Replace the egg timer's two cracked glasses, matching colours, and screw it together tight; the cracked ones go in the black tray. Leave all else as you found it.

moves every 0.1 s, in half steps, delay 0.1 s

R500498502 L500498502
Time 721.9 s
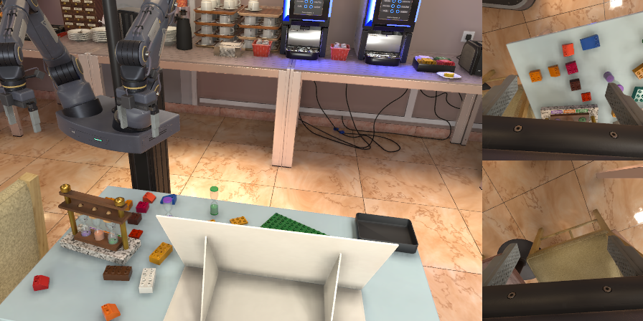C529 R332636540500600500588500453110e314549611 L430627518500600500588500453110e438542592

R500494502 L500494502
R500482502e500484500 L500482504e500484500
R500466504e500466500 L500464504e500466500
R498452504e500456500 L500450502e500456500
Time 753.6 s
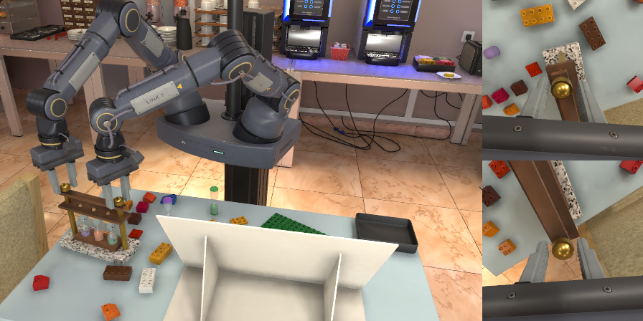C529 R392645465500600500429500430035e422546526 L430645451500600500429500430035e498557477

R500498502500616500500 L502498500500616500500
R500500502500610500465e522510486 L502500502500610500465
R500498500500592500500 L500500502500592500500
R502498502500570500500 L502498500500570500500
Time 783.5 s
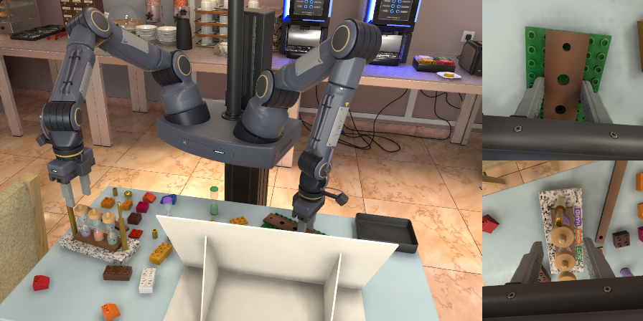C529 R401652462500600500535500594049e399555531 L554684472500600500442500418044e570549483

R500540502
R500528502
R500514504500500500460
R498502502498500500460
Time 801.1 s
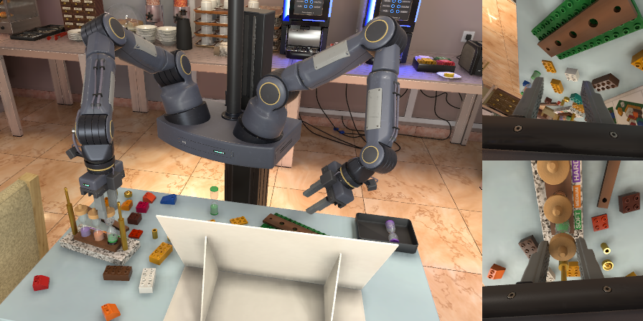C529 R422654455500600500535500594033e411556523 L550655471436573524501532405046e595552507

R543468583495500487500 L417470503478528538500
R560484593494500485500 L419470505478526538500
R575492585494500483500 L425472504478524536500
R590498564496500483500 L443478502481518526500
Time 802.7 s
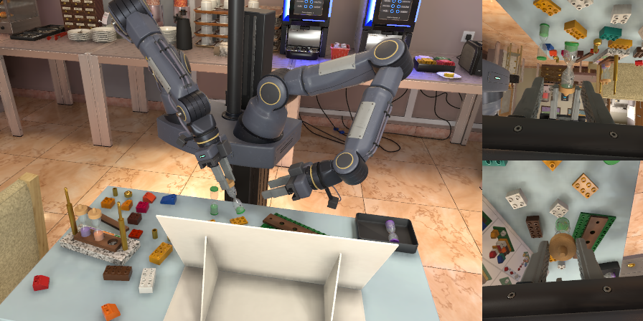C529 R498647477540590485536500593033e431543525 L524646471419550531464500407046e601564503

R553498494497500494500
R524498499
R506498501498500498500
hold
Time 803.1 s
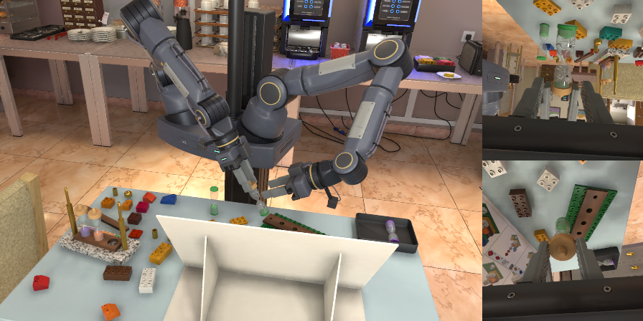C529 R514646475546587482536500593033e438546522 L523646471419550531464500407046e601564503

R498498504
hold
L498500504
L489506505
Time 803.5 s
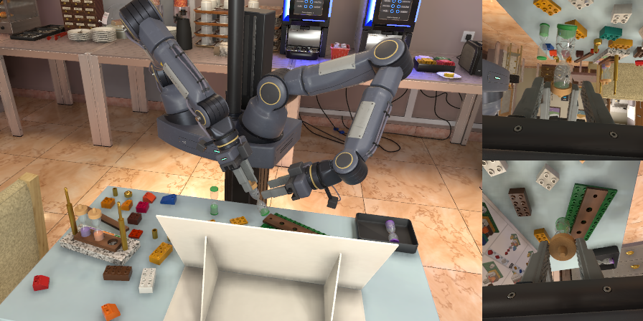C529 R514646475547586482536500593033e438546522 L523646471419550531464500407046e601564503

L479514510
L466522514
L462524516
L468518515
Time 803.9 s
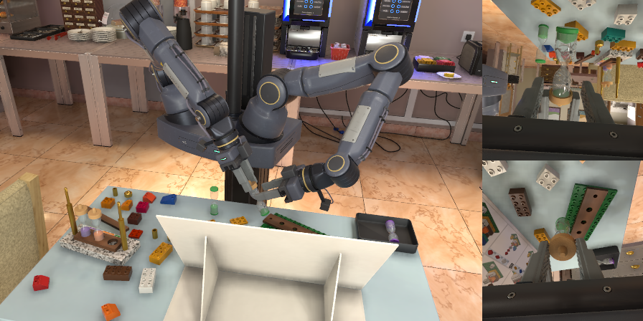C529 R514646475547586482536500593033e438546522 L519649473419550531464500407046e601567501

L479512510
L487506507
L493502505498500500492
hold
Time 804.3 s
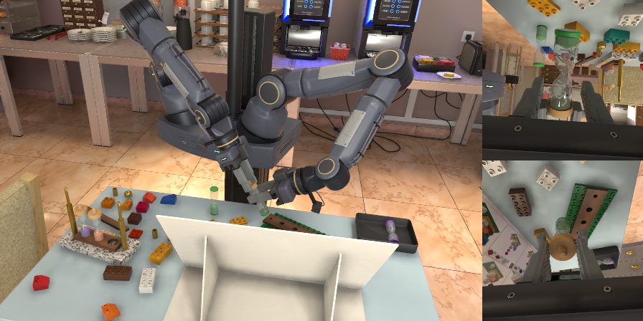C529 R514646475547586482536500593033e438546522 L514652475419550531464500407046e601569499

hold
hold
L500498502500500500492
hold
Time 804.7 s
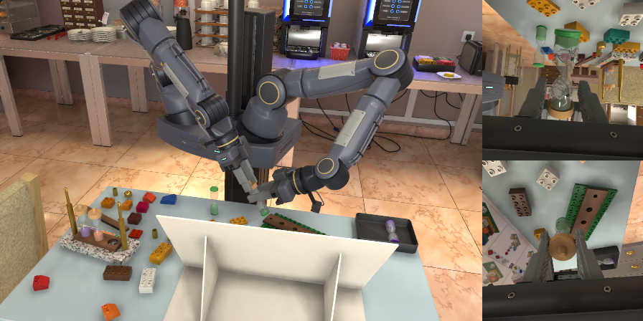C529 R514646475547586482536500593033e438546522 L514652475419550531464500407031e601569499

L500498502500500500492
hold
L500498502500500500492
hold
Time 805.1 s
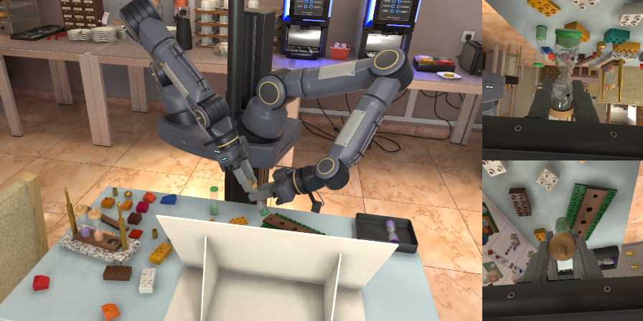C529 R514646475547586482536500593033e438546522 L514652475419550531464500407024e601569499

R498498502 L500500502500500500492
R496494504 L502504500
R493490505 L504508500
R493486505 L506510501
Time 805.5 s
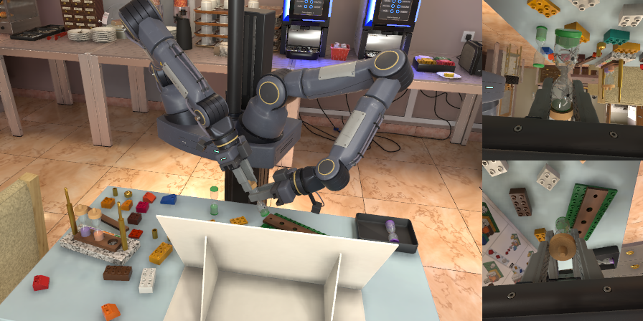C529 R513646475547586482536500593033e437546522 L515653474419550531464500407023e601570498

R491484505 L506510501
R489482507 L508514499
R487486509502500502500 L512516497502498496500
R484494514503500506500 L522512498505494490500
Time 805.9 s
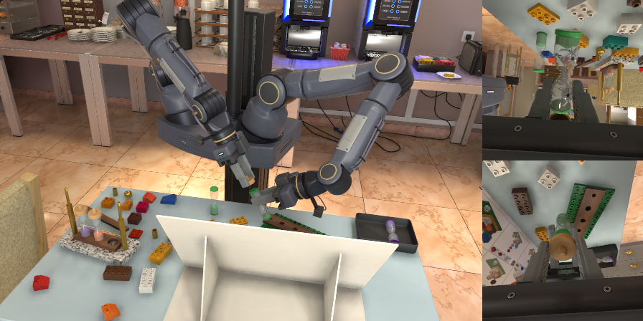C529 R512643476547586482536500593033e435544524 L516656474419550531464500407023e601572498

R477506524505500513500 L536508502512488481500
R459518540508500523500 L558510502519480470500
R444524554511500531500 L574512500522474462500
R430530569516500540500 L583514499522470460500
